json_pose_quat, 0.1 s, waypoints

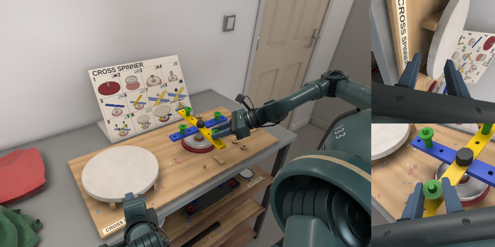R 480 32 114, 61 58 -54, 71 -70 6, 29. L 400 401 69, 88 -21 -43, 42 -10 90, 38. Base. Camera 3 531 588, 67 -51 -54, -59 -81 3
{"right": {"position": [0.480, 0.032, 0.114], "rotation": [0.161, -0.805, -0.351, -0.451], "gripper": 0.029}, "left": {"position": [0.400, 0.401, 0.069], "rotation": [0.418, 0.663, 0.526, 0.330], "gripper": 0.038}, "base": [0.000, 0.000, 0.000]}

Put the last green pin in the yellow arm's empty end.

{"right": {"position": [0.481, 0.031, 0.102], "rotation": [0.156, -0.814, -0.351, -0.435], "gripper": 0.024}, "left": {"position": [0.415, 0.396, 0.064], "rotation": [0.420, 0.666, 0.521, 0.330]}}
